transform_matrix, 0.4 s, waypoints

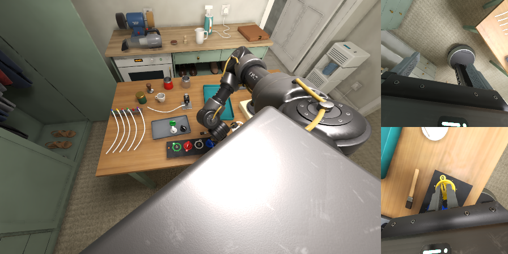R 272 -400 49, 3 -36 -93, -100 -6 -1, 11. L 445 451 410, 0 0 -100, 0 -100 0, 110. Base. Head -38 57. Camera 101 -38 746, 42 -34 -84, -62 -78 0
right matrix: 0.055 -0.998 0.027 0.272 -0.930 -0.061 -0.362 -0.400 0.363 -0.005 -0.932 0.049; gripper: 0.011
left matrix: 1.000 -0.001 0.003 0.445 -0.001 -1.000 -0.004 0.451 0.003 0.004 -1.000 0.410; gripper: 0.110
base: 0.000 0.000 0.000
head: -0.670 1.002

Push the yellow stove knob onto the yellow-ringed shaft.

right matrix: 0.057 -0.998 0.025 0.274 -0.931 -0.063 -0.360 -0.403 0.361 -0.003 -0.933 0.047; gripper: 0.000
left matrix: 1.000 -0.001 0.001 0.448 -0.001 -1.000 0.000 0.447 0.001 0.000 -1.000 0.411
head: -0.668 1.001
